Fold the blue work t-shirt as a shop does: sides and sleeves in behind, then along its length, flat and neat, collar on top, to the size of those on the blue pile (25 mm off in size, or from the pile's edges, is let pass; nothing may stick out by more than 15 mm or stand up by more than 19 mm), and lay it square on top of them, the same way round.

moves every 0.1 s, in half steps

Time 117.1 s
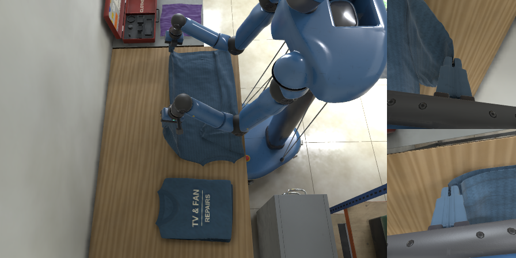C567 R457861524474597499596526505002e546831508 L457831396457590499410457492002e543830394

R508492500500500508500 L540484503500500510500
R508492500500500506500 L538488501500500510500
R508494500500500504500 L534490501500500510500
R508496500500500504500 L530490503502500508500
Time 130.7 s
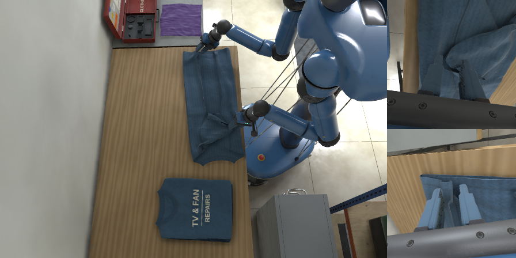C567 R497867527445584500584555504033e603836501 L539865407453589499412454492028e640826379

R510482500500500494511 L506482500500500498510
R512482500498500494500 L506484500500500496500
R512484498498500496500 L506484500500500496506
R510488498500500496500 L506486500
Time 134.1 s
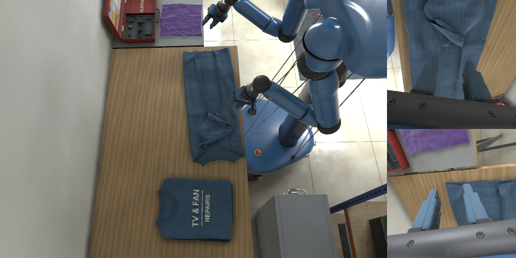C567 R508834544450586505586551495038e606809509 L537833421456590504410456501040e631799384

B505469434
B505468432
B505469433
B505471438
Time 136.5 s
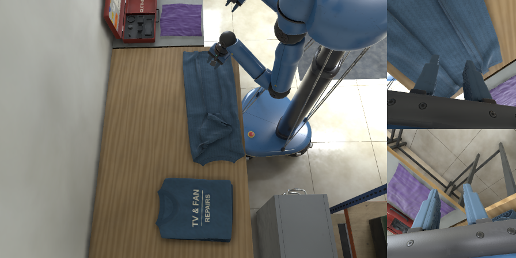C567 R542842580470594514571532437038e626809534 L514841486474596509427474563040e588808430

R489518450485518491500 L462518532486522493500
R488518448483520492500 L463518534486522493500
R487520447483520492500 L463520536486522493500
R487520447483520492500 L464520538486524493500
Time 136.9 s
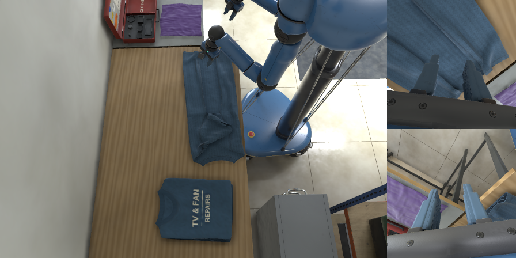C567 R539847569477597506562519424038e624809536 L505846494481598502438486577040e576809440

R486520445485520491500 L464520538488524492500
R486520445485520491500 L461520541490524491500
R486518445487522490500 L461518546494524492500
R485518446489522490500 L463516549496524491500
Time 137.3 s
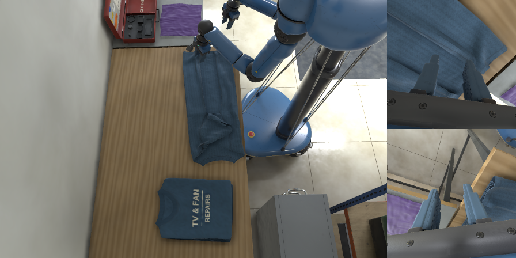C567 R536851556485599500549507413038e621809536 L497850504487599498453495588040e564807451

R484518444491522491500 L464516551494524492500
R484516444493522490500 L464516551494522492500
R485516446493520490500 L467516550494522492500
R484516448493520490500 L471516548497522493500
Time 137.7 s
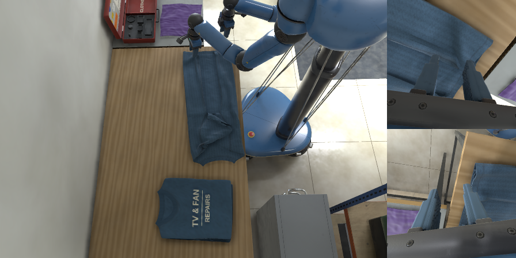C567 R532855544492600496534499406038e616808537 L489854515494600495469503595040e552801462

R487516451493520490500 L476516544497522493500
R490516458492520492500 L481518537495520493500
R493518464492518492500 L486520532495518493500
R497518469495516493500 L492520527497518493500
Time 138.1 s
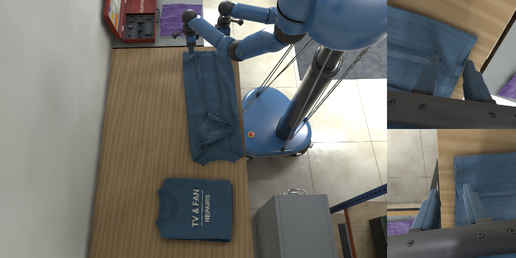C567 R530859535499600492520493402038e611808536 L485859523499600492484508598040e544795472

R498520477496514495500 L495520524498516495500
R501524482496510495500 L499522518497514497500
R500524485497508497500 L501526513497510499500
R501524488498506501500 L500526509500508500500
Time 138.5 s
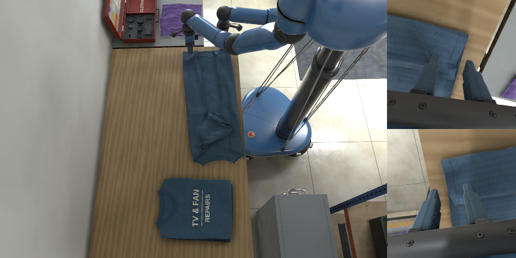C567 R530865531500599490511490401038e609808536 L485865527500599490494510599040e540790477

R501522493498504501500 L499522507500508500500
R500512496 L500514504
hold
R500500500
hold
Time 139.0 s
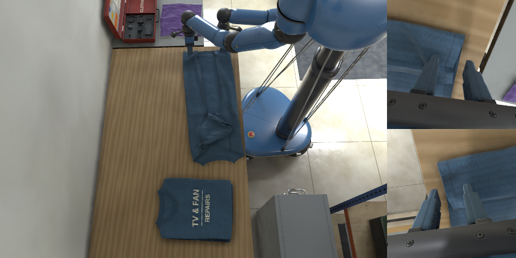C567 R530867530500599489510489401038e610808536 L485867528500599490497510599040e539788479

hold
R502504499500502500500 L500502500
R500508500 L500508500
R501512502 L500512500
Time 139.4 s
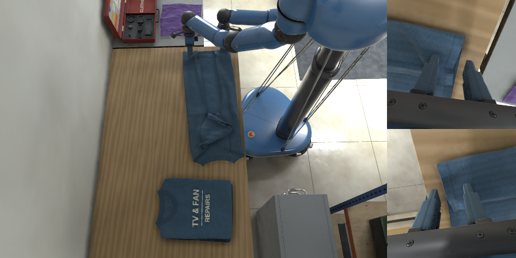C567 R530868530500599489509489401038e610808536 L485868528500599490497510599040e538788479

R501514502 L500514500
R500516500 L500516500
R500516500 L500516500
R500514500 L500512500
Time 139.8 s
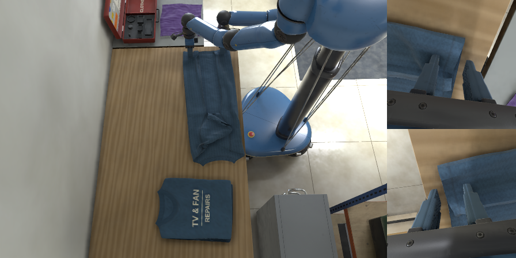C567 R530872531500599489510489401038e610808536 L484872528500599490497510599040e537787480

R502510499 L500508500
R500504500 L498504501
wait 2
L502500499
R500500500
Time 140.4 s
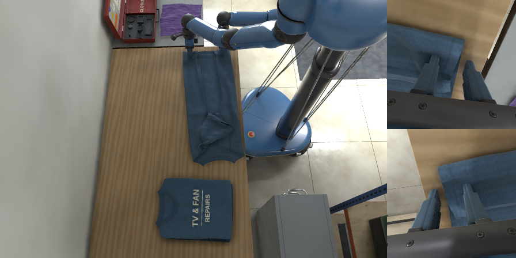C567 R530873531500599489510489401038e610808536 L484873528500599490497510599040e537786481

L502502499
R500502500 L500504500
L500504500
L499504498
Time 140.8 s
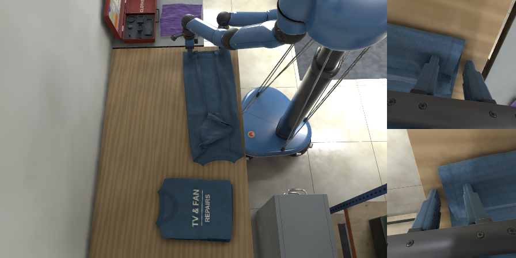C567 R530873531500599489510489401038e609808536 L484874528500599490497510599040e536786481

R502502499 L499504498
L500504500
hold
R500502500 L502504499
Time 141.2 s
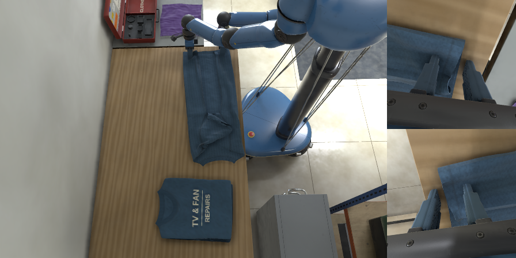C567 R530874530500599489510489401038e610808536 L484874528500599490497510599040e536785481

hold
hold
R500502500
R500502500500500500491 L502504499500500500490
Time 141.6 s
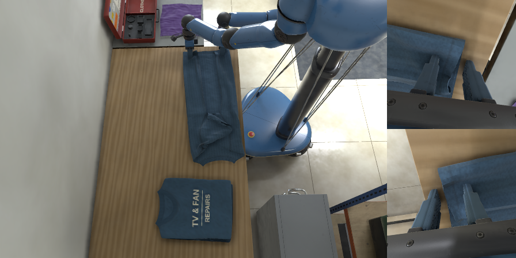C567 R530874530500599489510489401038e609808536 L484874528500599490497510599039e536785481

hold
hold
hold
hold
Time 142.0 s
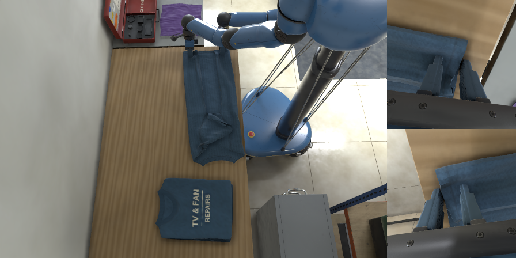C567 R530874530500599489510489401029e609808536 L484874528500599490497510599030e536785481

hold
R500502500 L500504500
R500504500
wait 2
L502506499
R498504501
hold
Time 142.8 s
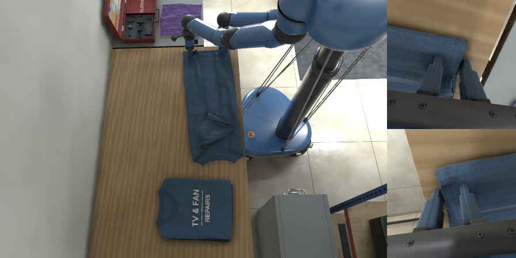C567 R530874530500599489509489401029e609808536 L484874528500599490497510599030e536785481

L500504500
hold
R500502500 L500506500
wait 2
R498504501 L502504499
hold
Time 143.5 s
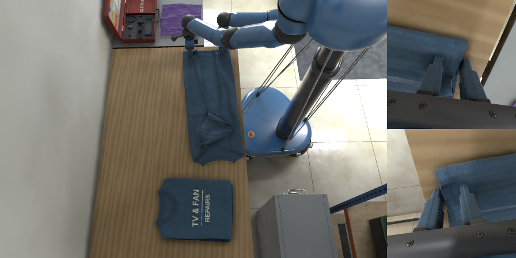C567 R530874530500599489510489401029e609808536 L484874528500599490497510599030e536785481

L500504500
hold
hold
R498502501 L500506500
hold
hold
R500504500
L500504500
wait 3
R500502500
hold
R498504501 L500506500
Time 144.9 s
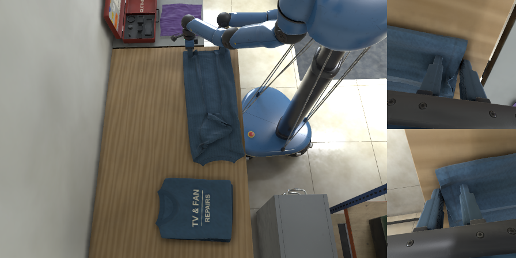C567 R530874530500599489510489401029e609808536 L484874528500599490497510599030e536785481

hold
hold
L500504500
hold
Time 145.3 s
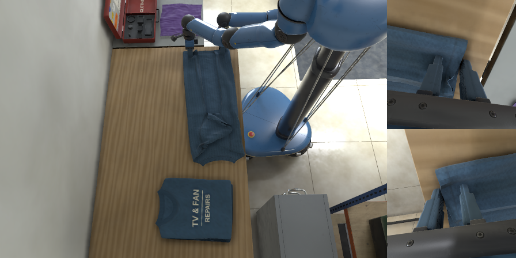C567 R530874530500599489510489401029e609808536 L484874528500599490497510599030e536785481

hold
L502506499
R500502500
hold
R498504501
hold
L500504500
hold
L500506500
hold
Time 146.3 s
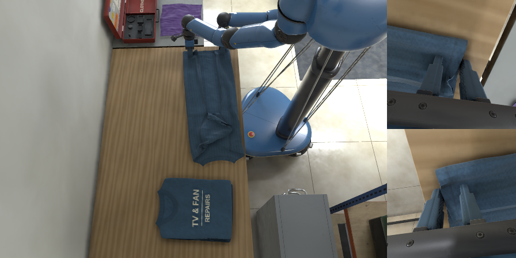C567 R530874530500599489509489401029e609808536 L484874528500599490497510599030e536785481

hold
hold
R500504500500500500492 L500504500499500498490
L500504500500500500490
L500506500500500500490
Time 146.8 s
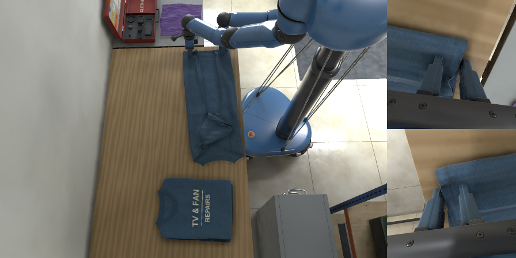C567 R530874530500599489509489401027e609808536 L484874528500599489497511599030e536785482

hold
L502504499
R499504503
R499504503502500499491 L500506500500500500493
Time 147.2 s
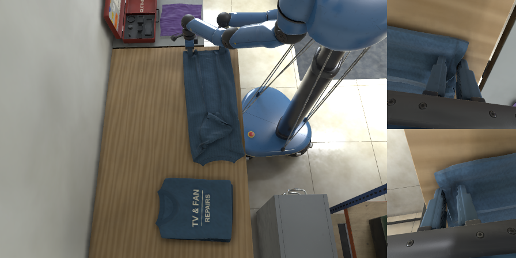C567 R530874530500599489510489401015e609808536 L484874528500599489497511599020e536785482

hold
R501506502 L502506499500500500492
R501506502500500500500
hold
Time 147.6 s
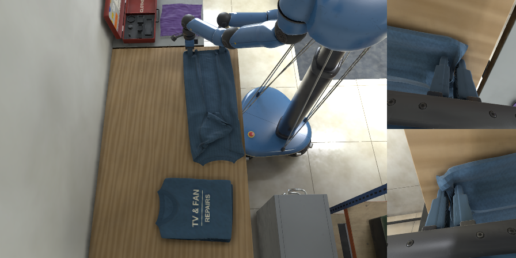C567 R530874530500599489510489401013e609808536 L484874528500599489497511599013e536785482

L500506500
R501504502500500500494 L500504500502500499493
R501504502500500500494 L502506499502500499493
R501504502502500499494 L502506499
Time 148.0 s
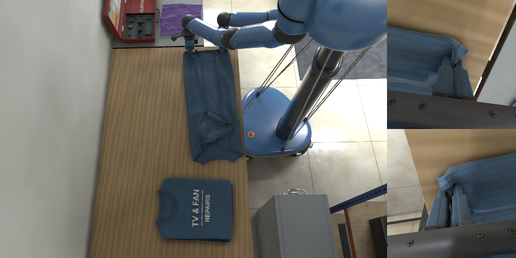C567 R530874530500599489510489401010e609808536 L484874528500599490497510599005e536785481

R501504502502500499495
hold
R501502502 L502506499499500498490
hold
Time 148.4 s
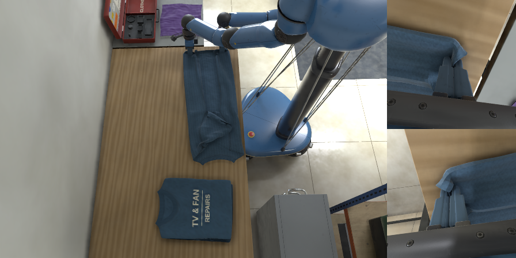C567 R530874530500599490510490401005e609808536 L484874528500599490497510599004e536785481

R499504503500500500490 L502504499
hold
hold
L500506500
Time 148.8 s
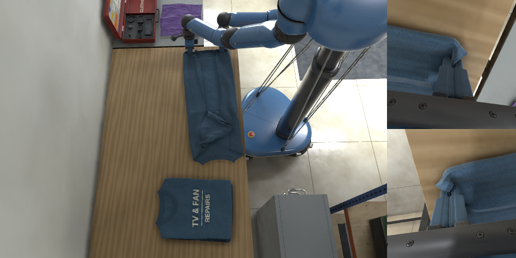C567 R530874530500599489510489401004e609808536 L484874528500599490497510599004e536785481

R500504500
hold
hold
R500494500 L502496499501500502500
R500486500 L501486497
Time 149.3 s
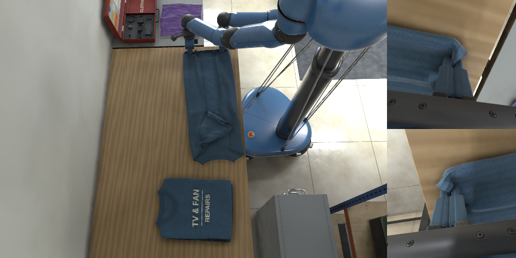C567 R530874530500599490510490401004e610808536 L484874528500599489497511599004e537786481

R502478499501500502500 L501478497501500502500
R501470497 L501470497501500502500
R502466495501500502500 L502466495502500504500
R501464493502500504500 L501464493502500504500
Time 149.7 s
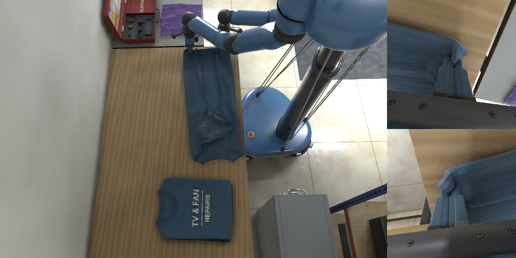C567 R530867530498600490510490401004e611808535 L484867527498600491497509600004e540790477

R501462493503500503500 L502462490502500504500
R500458491503500503500 L500460491502500505500
R500458489502502505500 L500458489503500507500
R501456488503502507500 L501456488503500507500
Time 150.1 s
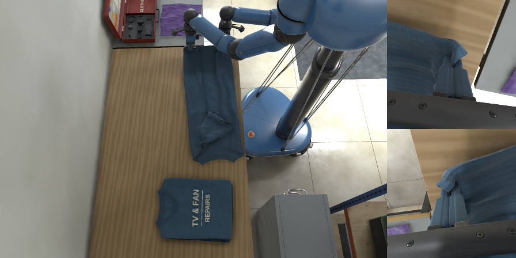C567 R530858528495600493509493401004e613808535 L485858525493600493497507600004e545795472

R502456486506502508500 L502456486505498507500
R502456484506502508500 L501454482505498507500
R500456480505502507500 L502456479506500508500
R500456480505500507500 L502458479504500509500
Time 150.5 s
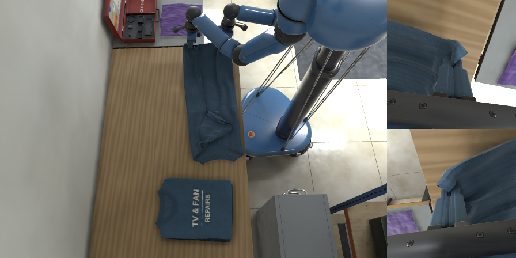C567 R531849524489599497508498400004e615808534 L485848521488599497496502600004e549799467

R499458478505500507500 L502460479505498507500
R503462477505502507500 L502462479505498507500
R502464475505502507500 L503466477504500505500
R502466475504502505500 L502468475504500505500
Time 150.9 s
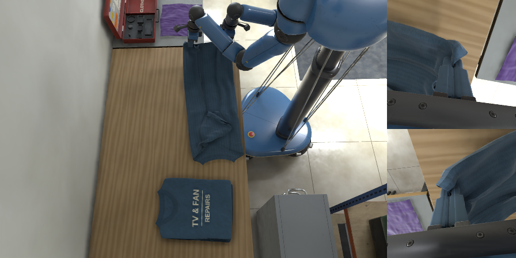C567 R531841520484599501507502400004e614808533 L485841517483599501495499600004e552801463

R500468476504502505500 L501470473506498504500
R500472476504502505500 L500472476504498505500
R501476478504500505500 L500476476504500505500
R504478479504500505500 L501478478504500505500
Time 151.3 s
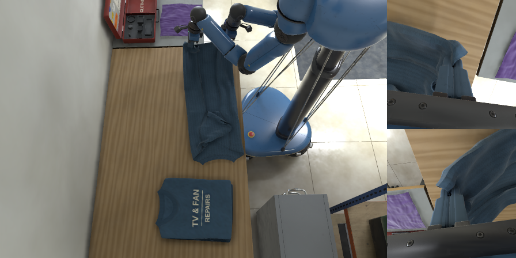C567 R531833514480598504506506400004e613808532 L486834511479598505495494600004e555803459

R503482481503502503500 L503482481503500503500
R502486484 L502486486503500503500
R500492491501500502500 L500492491
hold
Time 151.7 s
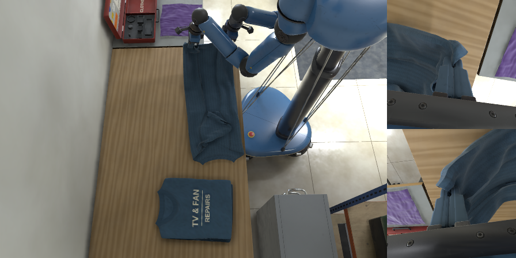C567 R531830510478597506506508400004e612808531 L486830507477597507495492600004e556804456

hold
hold
hold
hold
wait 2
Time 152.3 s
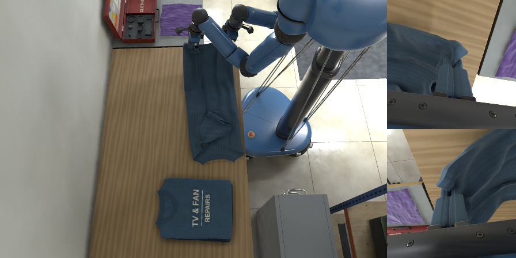C567 R531830511478597506506508400004e612808531 L486831507477597507495492600004e556804456

B497505500
B492515500
B486525500
B482531499
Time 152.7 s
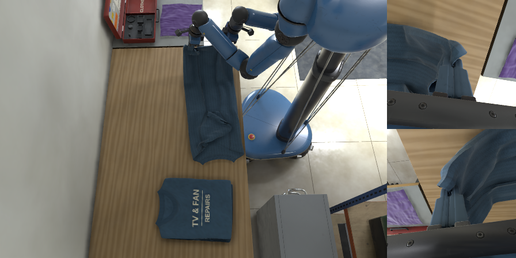C567 R532831506478597505506507400004e613808524 L486831502477597506495493600004e557804450

B480535499
B480536500
B482532500
B485525499
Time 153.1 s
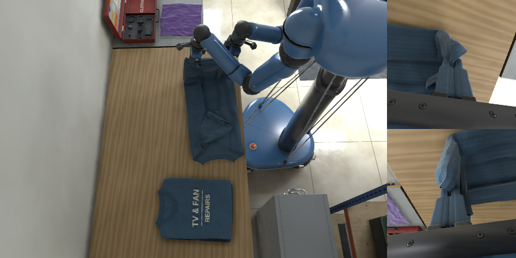C567 R533830485478597507505508400004e614808507 L488830482477597508495491599004e558804432

B490517499
B496508500
hold
B500499500
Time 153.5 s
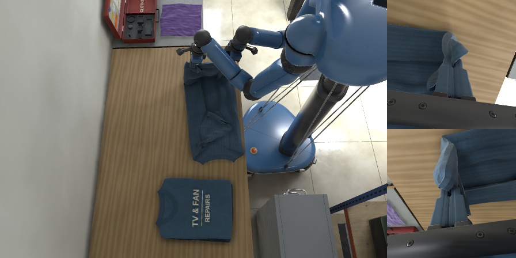C567 R534830480478597507505508400004e614808501 L488830477477597507495491600004e559804427

B499501500
B498503500
B498504500
B497505500
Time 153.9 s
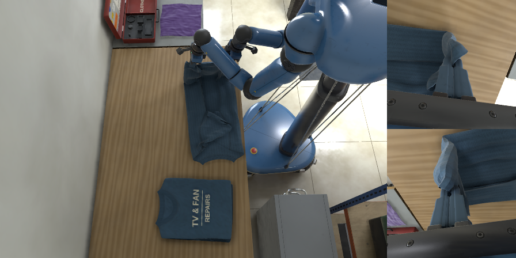C567 R534830481478597506505507400004e615808500 L489831478477597507495492600004e559804426

B497506500
B497506500
B497506500
B496506500
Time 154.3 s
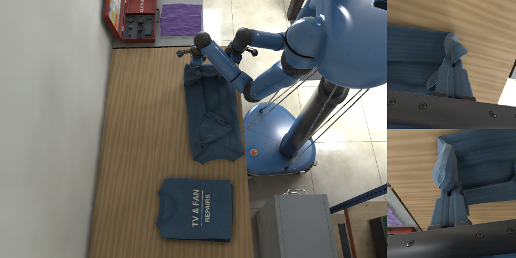C567 R534830477478597506505508400004e615808497 L489831474477597507495492600004e559804423

B496507500
B496508500
B495508500
B495508500
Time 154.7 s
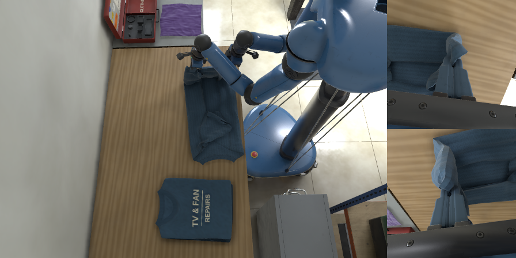C567 R534830473478597506505508400004e615808494 L489831470477597507495492600004e559804419

B495509500
B495509500
B495509499
B495509500
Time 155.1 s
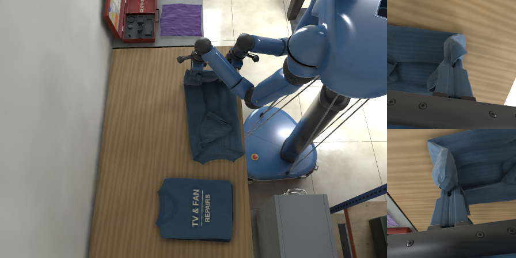C567 R535830469478597506505508400004e616808489 L489831466477597507495492600004e560804415

B495509500
B495509500
B495509500
B495509500
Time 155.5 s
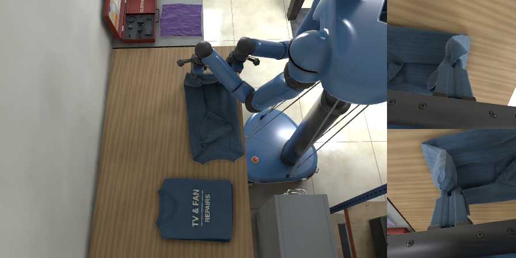C567 R535830464478597506505508400004e616808484 L490831461477597507495492600004e560804410

B495509500
B495508500
B496508500
B496507499
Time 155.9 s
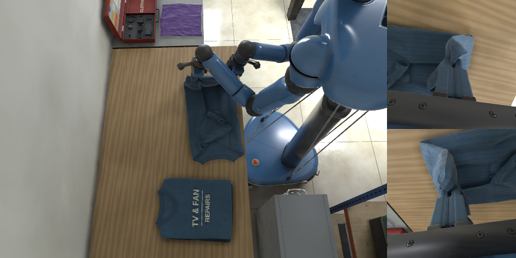C567 R535830460478597506505508400004e616808480 L490831457477597507495492600004e560804406

B496507499
B496506500
B497505500
B497505500
